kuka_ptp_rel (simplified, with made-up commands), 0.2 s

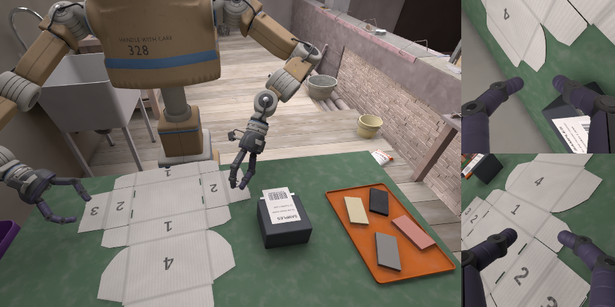R joints 56 28 -34 36 -72 12 132, 552 -207 116, 33 79 -51, 66 -58 -48, 45, tips 0 -32 146, 0 30 147. L joints 47 49 -55 100 -40 -24 64, 528 224 122, 62 -41 -67, -45 51 -73, 32, tips 0 24 146, 0 -24 147. Torso joints 539. Base. Camera 958 189 615, -75 3 -66, 9 99 -5

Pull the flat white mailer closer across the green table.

R: PTP_REL {A1 -0.04, A2 0.01, A3 0.71, A4 0.26, A5 -0.30, A6 -0.54, A7 -0.09}
R: GRIP(44.7)
L: PTP_REL {A1 -0.74, A2 -0.37, A3 1.78, A4 0.11, A5 -1.01, A6 -0.38, A7 -0.40}
L: GRIP(31.7)
SET_torso({t1 -18.2})
